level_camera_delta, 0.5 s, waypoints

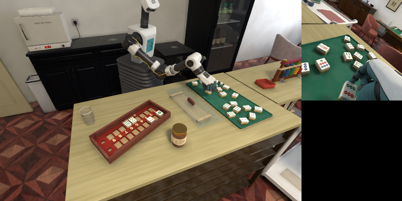R 369 540 831, 20 98 7, 70 -10 -71, 20, tips 15 22 124, 15 70 125, 6 43 70, -10 40 62, -21 39 56. Base. Camera 611, -2 60 80, 100 3 0

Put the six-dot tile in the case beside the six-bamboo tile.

R405442439499500499485t501515497i502485496m500500495r500500496l500501496 B500500500
